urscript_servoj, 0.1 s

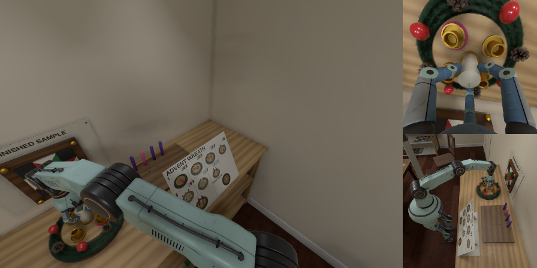R joints -24 66 41 -2 68 -50, 634 282 113, 1 1 -100, 27 96 1, 34, tips 0 -25 146, 21 12 146, -22 12 146. Torso joints 315. Base. Camera 29 148 782, 56 -57 -60, -71 -70 0
servoj([-0.4134, 1.1498, 0.7216, -0.0310, 1.1869, -0.8694])
rq_move(195)
set_thumb([0.000, -0.025, 0.146])
set_index([0.021, 0.012, 0.146])
set_middle([-0.022, 0.012, 0.146])
set_torso([0.315])
set_base([0.000, 0.000, 0.0000])

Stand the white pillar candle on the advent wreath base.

servoj([-0.4132, 1.1652, 0.7136, -0.0318, 1.1816, -0.8691])
rq_move(221)
set_thumb([0.000, -0.010, 0.139])
set_index([0.001, 0.001, 0.136])
set_middle([-0.002, 0.001, 0.135])
